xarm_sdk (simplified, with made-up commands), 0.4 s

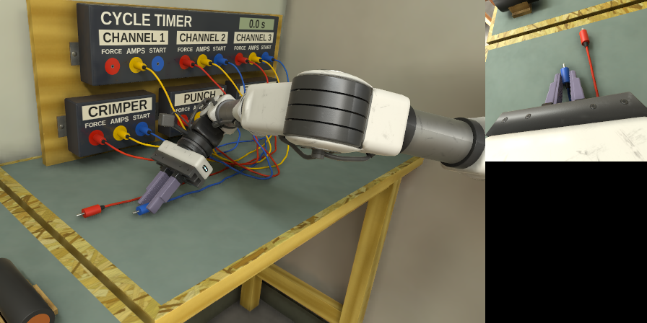R 830 113 16, 27 72 -64, 94 -35 -1, 15. Base. Camera 474 673 378, 29 -88 -38, -93 -35 9
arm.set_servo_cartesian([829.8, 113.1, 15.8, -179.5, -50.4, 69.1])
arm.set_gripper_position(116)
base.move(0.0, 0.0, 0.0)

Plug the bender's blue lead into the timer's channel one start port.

arm.set_servo_cartesian([830.4, 112.7, 40.7, -179.4, -50.4, 67.6])
arm.set_gripper_position(2)
base.move(0.1, 0.0, 0.0)
